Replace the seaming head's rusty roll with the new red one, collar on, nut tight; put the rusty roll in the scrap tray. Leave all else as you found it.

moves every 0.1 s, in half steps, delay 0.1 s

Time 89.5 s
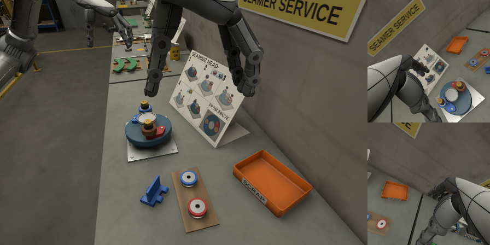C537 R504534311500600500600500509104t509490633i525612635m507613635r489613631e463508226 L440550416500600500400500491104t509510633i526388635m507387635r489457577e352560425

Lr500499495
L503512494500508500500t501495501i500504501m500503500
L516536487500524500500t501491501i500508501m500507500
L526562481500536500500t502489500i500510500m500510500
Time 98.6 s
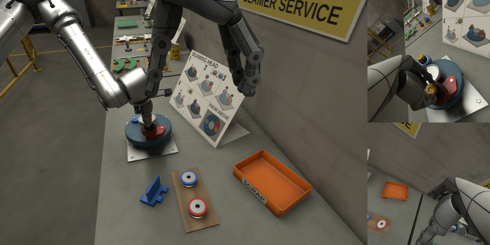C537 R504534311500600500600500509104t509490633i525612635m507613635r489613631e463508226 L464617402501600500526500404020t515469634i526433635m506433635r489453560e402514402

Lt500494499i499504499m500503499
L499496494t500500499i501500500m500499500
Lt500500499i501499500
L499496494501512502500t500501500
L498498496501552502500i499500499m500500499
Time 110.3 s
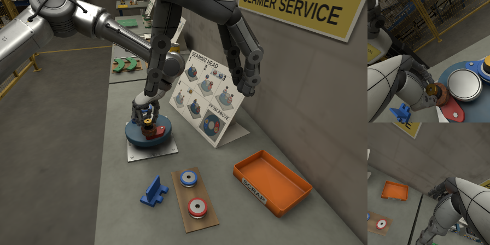C537 R504534311500600500600500509104t509490633i525612635m507613635r489613631e463507226 L464616402500600500592500539024t515471634i526430635m507431635r489456571e415524400

L496498497500420500500t502478493r500500497
L495496498500394500500t502478493r500500497
L495496498500388500500t502479494r500500497
L495496498499386498500t502479494r500500497e429496536
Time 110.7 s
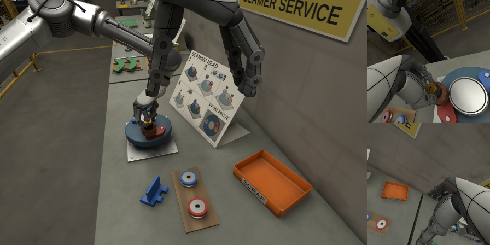C537 R504534311500600500600500509104t509490633i525612635m507613635r489613631e463507226 L464616402500600500555500584021t515468634i526430635m506432635r489456566e406524406

L494496497499386498500t502479494r500499497
L494496497499388498500t502479493r500499497
L493496499500390500500t502478493r500499497
L492496498500402500500t502479493e377548550
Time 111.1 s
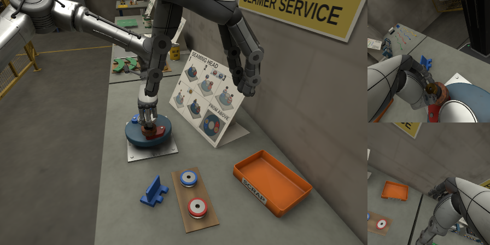C537 R504534311500600500600500509104t509490633i525612635m507613635r489613631e463508226 L464616403499600501475499597021t515468634i526430635m506432635r489455563e384524414

L494498497499416498500t502480494i498510497r500499498
L494498494498422496500t501480494m500510496e387618547
L496498493501420497500t501481494r500499499e409600529
L497498495501416497500t501480493
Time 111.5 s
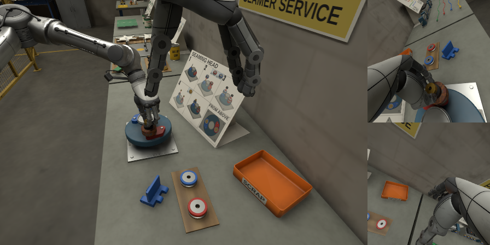C537 R504534311500600500600500509104t509490633i525612635m507613635r489613631e463508226 L464617403498600500423499564021t516467634i526430635m506431635r489454560e361545424

L498498492501414497500t501481494i498511497
L498496492501412497500t501480494m500509497
L499496494501410497500t501480494
L499498494501404497500t501480494i498510497
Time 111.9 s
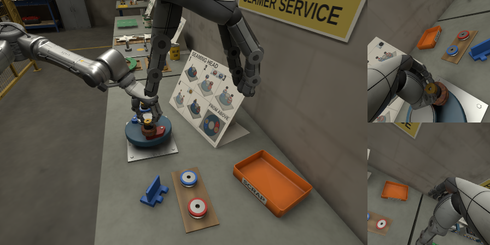C537 R504534311500600500600500509104t509490633i525612635m507613635r489613631e463508226 L464616403498600500400498505021t516468634i526430635m506431635r489454560e354549424

L499496494501396497500t501479493
L499496494502390499500t501479493
L500498496502388499500t501480493
L502496495504388500500t501480493
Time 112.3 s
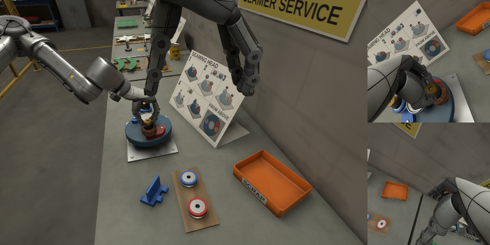C537 R504534311500600500600500509104t509490633i525612635m507613635r489613631e463508226 L463616402499600498419498442021t516468634i526430635m506432635r489454560e363542423

L500496496503388501500t501479493e647384423
L501496497503386501500t501479493
L501496497503386501500t501479494
L501496497503416501500t501479494
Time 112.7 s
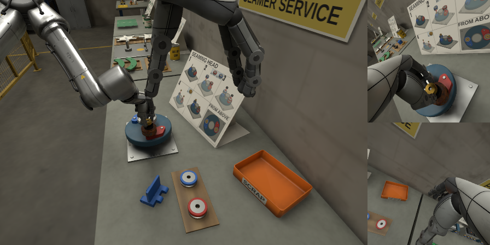C537 R504534311500600500600500509104t509490633i525612635m507613635r489613631e463508226 L464616402501600499499499400021t515468634i526430635m506432635r489454560e397516405

L501496497501462502500t501479494
L499496498501490502500t501479493
Lt501479493
Lt501480494
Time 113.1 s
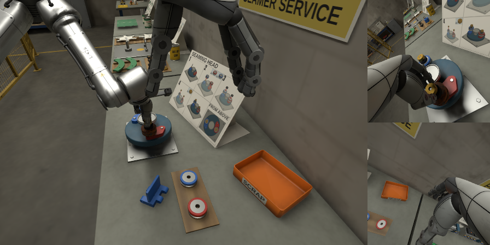C537 R504534311500600500600500509104t509490633i525612635m507613635r489613631e463507226 L464616402500600500526500404021t515468634i526430635m506432635r489454560e402514401

Lt500490498i499504499m500504499
Lt500501500i500501500m500501500
Li500499500m500499500
hold
L499498498500530500500t500500499i500499500m500499500e479514520
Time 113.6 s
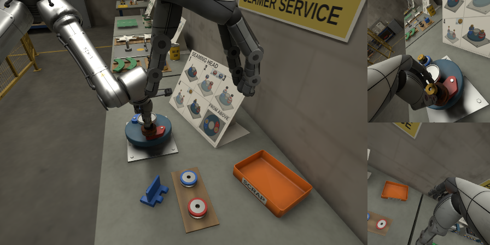C537 R504534311500600500600500509104t509490633i525612635m507613635r489613631e463508226 L464616402500600500526500404025t515471634i526429635m506430635r489454560e402514401

L499498498500574500500t500501500i500498500m500499500
L496498500499602498500t499504500i500496500m500496500
L495498498499612498500t499504500m500496499
L495498496499612498500i500499500r500501501
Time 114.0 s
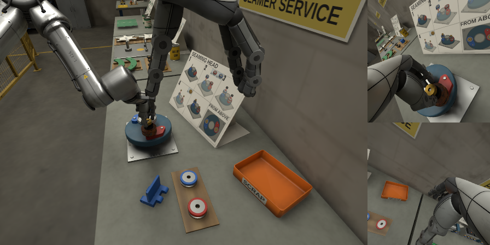C537 R504534311500600500600500509104t509490633i525612635m507613635r489613631e463507226 L464616402499600500461499408032t515474634i526425635m506426635r489454560e383524414

L495498496499612498500t500501500r500502505
L498498496499614498500i500499500r500503507e377634546
L499500498499614498500i500499500m501499501r500502507
L498498501498606496500r500500506e436562507
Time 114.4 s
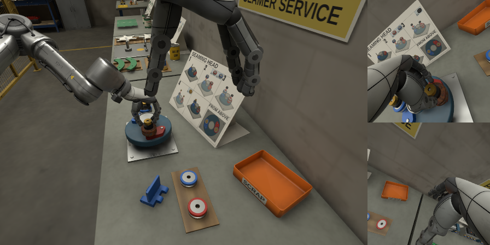C537 R504534311500600500600500509104t509490633i525612635m507613635r489613631e463508226 L464616402498600501406498467034t514475634i526425635m506425635r489457567e358548424

L497496499498596496500r500500504
L497496499499592498500
L498496501497588499500r500500501
L500496500497586499500e541480501
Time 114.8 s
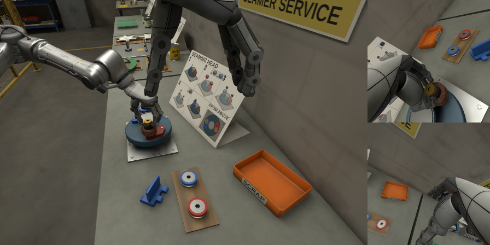C537 R504534311500600500600500509104t509490633i525612635m507613635r489613631e463508226 L463617402499600501406499535034t514475634i526425635m507424636r489457571e355550424

L500494496497576499500
L500492496497556499500
L498494496498540501500e546458493
L495494498500534500500
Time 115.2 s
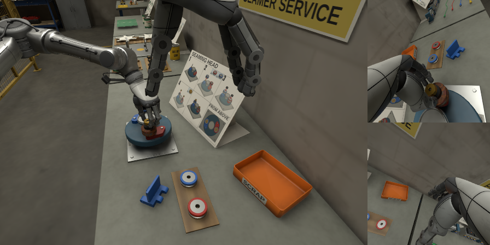C537 R504534311500600500600500509104t509490633i525612635m507613635r489613631e463508226 L464617402500600500428500570034t514475634i526425635m507424636r489457571e362546424

L493492499500534500500e523518506
L492494498498536501500
L494498497498544501500
L495500498500570500500
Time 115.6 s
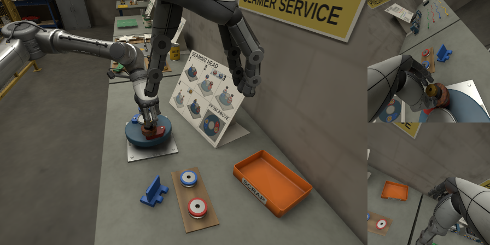C537 R504534311500600500600500509104t509490633i525612635m507613635r489613631e463507226 L464616402500600500454500589034t514475634i526425635m507424636r489457571e369553426

L498498496501594502500
L500498496501608502500
L502498495501612502500e614554484
L500498496503612501500e608502481
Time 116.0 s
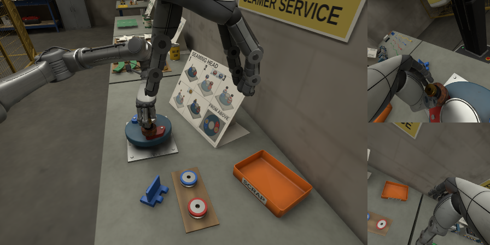C537 R504534311500600500600500509104t509490633i525612635m507613635r489613631e463508226 L464616402501600499527501596034t514475634i526425635m507424636r489457571e388572425

L498496496504612503500e590472481
Re500502504 L497496495504606503500e578450481
Re501504506 L498496496503598501500e562430480
L497496499503564501500e540444485
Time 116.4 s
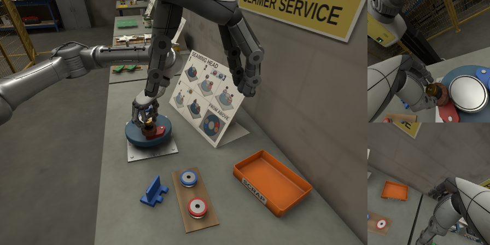C537 R504534311500600500600500509104t509490633i525612635m507613635r489613631e463507226 L464616402500600499583500556034t514475634i526425635m507424636r489457571e400565422

L496496500503526501500
hold
L497498499500500500500
Lt500499500m500502500
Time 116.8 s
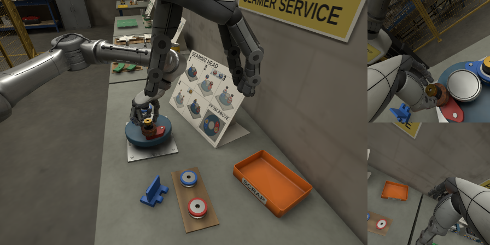C537 R504534311500600500600500509104t509490633i525612635m507613635r489613631e463507226 L464616402500600500592500539034t514475634i526425635m507424636r489457571e404558421

Lt501495500i500504500m500505500
L500498496m500506500e510498497
Lt501495500i500504500m500506500e505494497
Lt500501500i500504500m500506500
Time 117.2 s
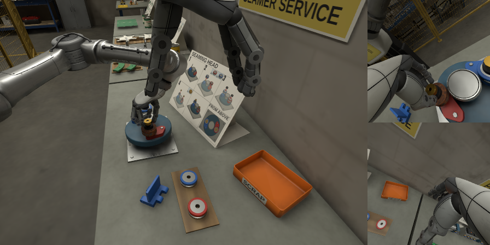C537 R504534311500600500600500509104t509490633i525612635m507613635r489613631e463507226 L464616402500600500592500539026t515471634i526428635m507430636r489457571e405557421

Li500504500m500501499e505494497
Li500504500m500500499
Lt500496500i499501500m500503499e507488496
L499498498500496500500t501488498i499504499m499507498r500500498
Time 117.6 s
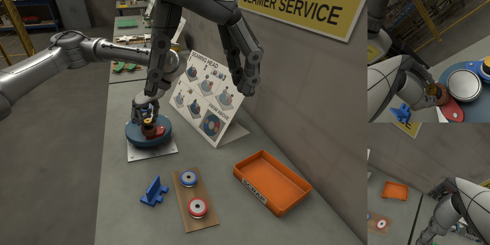C537 R504534311500600500600500509104t509490633i525612635m507613635r489613631e463507226 L464616402500600500592500539025t515472634i526431636m507431635r489457571e405554420

L499498498500462500500t502483496i499506498m499510497r500500497
L496498497500420500500t501485496i499507498r500500497
L497498499500396500500t501484495i499509497m500510496r500500497
L497498499499388498500t501482494i498509497m500511496r500500497
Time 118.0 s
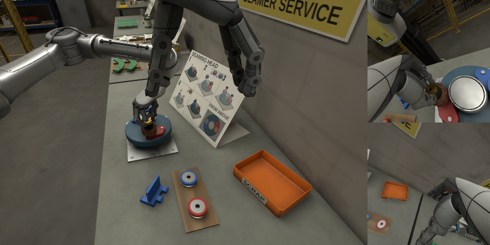C537 R504534311500600500600500509104t509490633i525612635m507613635r489613631e463507226 L464616402499600500563500577022t515470634i526432635m506432635r489456568e399552422

L497496499499386498500t501480494i498510497m500512496r500500497
L497496499499386498500t502478493i498510497r500499497
L497496499499386498500t501478493r500499497
L497496499499388498500t501478494m499512495r500499497
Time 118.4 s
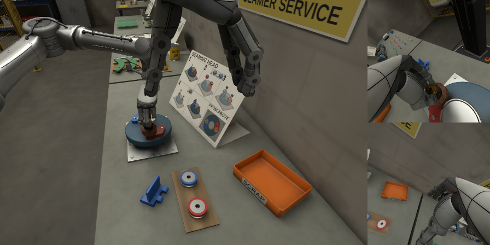C537 R504534311500600500600500509104t509490633i525612635m507613635r489613631e463507226 L464616402499600501485499599021t515470634i526432635m507433636r489456564e380543424

L497496499499390498500t501479494r500499497
L496498500502392499500t501479494
L496498500501404497500t501479493r500499499
L495498498500422496500t501479494r500499499
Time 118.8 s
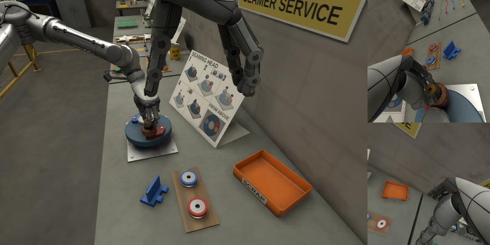C537 R504534311500600500600500509104t509490633i525612635m507613635r489613631e463507226 L464616402498600500420499560021t515469634i526432635m506433636r489455561e365532420

L497498499501434497500t501479494
L497498499502438499500t501480494e480486493
L496498497501440497500t501479494
L495498496501440497500t500480494
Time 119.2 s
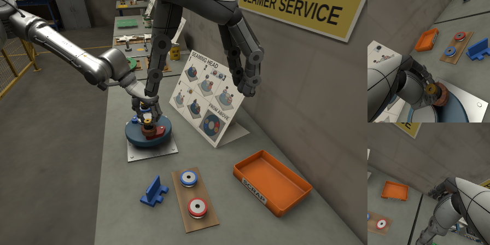C537 R504534311500600500600500509104t509490633i525612635m507613635r489613631e463507226 L464616402499600500401499517021t515469634i526432635m506433636r489454560e360528418

L495498496499438498500t500479494
L495498496500426500500t500480494
L497498495502406499500t500480494
L498498496502392499500t500480494m500513495
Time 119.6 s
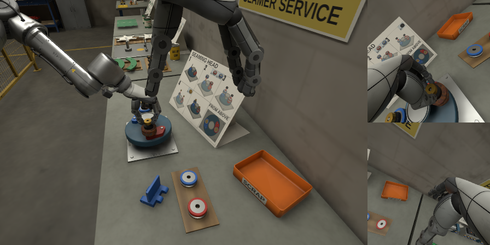C537 R504534311500600500600500509104t509490633i525612635m507613635r489613631e463507226 L464616402499600499408499461021t515469634i526431635m506432636r489454560e362530419

L498498496502388499500t500480494
L498498496503388501500t500480494
L498498496501388502500t500479493
L498498496501388502500t500479493e617566503
